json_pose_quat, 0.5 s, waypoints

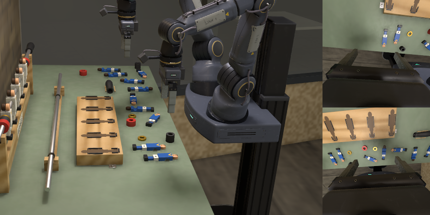R 445 -22 281, 0 0 -100, 0 -100 0, 110. L 354 406 236, 0 0 -100, 0 -100 0, 110. Base. Camera 638 1759 779, -18 -91 -38, -98 17 6
{"right": {"position": [0.445, -0.022, 0.281], "rotation": [0.001, 1.000, 0.000, -0.001], "gripper": 0.110}, "left": {"position": [0.354, 0.406, 0.236], "rotation": [0.001, 1.000, 0.000, -0.001], "gripper": 0.110}, "base": [0.000, 0.000, 0.000]}

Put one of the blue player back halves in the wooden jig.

{"right": {"position": [0.433, -0.083, 0.250], "rotation": [0.002, 1.000, -0.015, -0.002], "gripper": 0.070}, "left": {"rotation": [0.000, 1.000, 0.000, 0.000]}}
